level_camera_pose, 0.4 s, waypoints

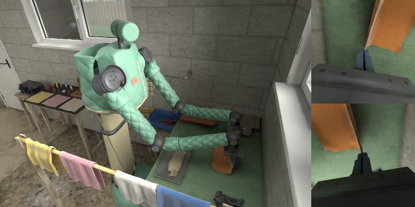R 466 1046 877, 15 99 -6, 91 -16 -38, 3. L 557 1046 1097, 15 99 -7, -91 16 38, 3. Base. Camera 1974, -3 53 85, 100 6 0
R616762469515599494591484462003 L639761524515599493409516538003 B500500500

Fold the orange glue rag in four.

R611762472521597491590477462004 L634762527521597491410523538004
